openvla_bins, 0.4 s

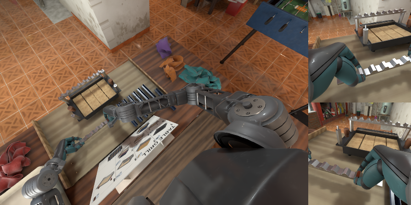R -271 102 657, -37 63 69, -67 -69 27, 5, tips 15 33 124, 16 61 125, 7 44 63, -10 42 56. L -403 216 613, 36 1 93, 68 68 -27, 4, tips 15 -34 124, 15 -62 125, 7 -44 64, -10 -42 56. Base. Head -50 68. Camera 1558, 0 -37 -93

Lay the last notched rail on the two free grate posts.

128 100 85 128 128 128 0 128 128 128 128 128 128 128 128 128 128 128 128 128 101 86 128 128 128 0 128 128 128 128 128 128 128 127 128 128 127 128 128 128 128 128 128
